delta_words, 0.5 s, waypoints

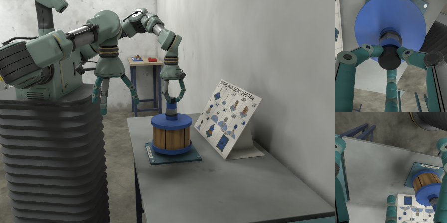R -180 272 951, 0 100 0, 12 0 99, 142, tips 0 -82 147, 71 41 147, -71 41 147. L 13 347 1277, 0 100 1, -51 1 -86, 27, tips 0 18 146, 20 -11 145, -21 -11 146. Base. Camera 599, 0 30 95, 100 0 0

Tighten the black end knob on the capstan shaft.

R right 0 tipaway 0 L up 1 away 1 cw 67 close 15t500477486i472515482m530517480 B500500500
